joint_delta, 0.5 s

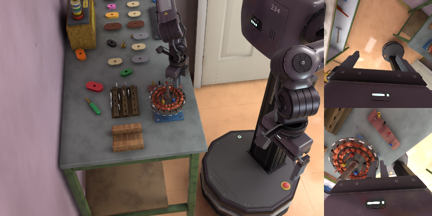R joints 82 59 -114 123 -66 -20 35, 329 -224 101, 0 0 -100, -90 -44 0, 11. L joints -17 140 18 91 -81 47 111, 459 408 468, 0 0 -100, 0 -100 0, 110. Torso joints 829. Base. Camera 952 705 1269, -33 -56 -76, -85 53 -3

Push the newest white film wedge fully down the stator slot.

R513511509518482510510499 L501500500501499500500500 B500500500
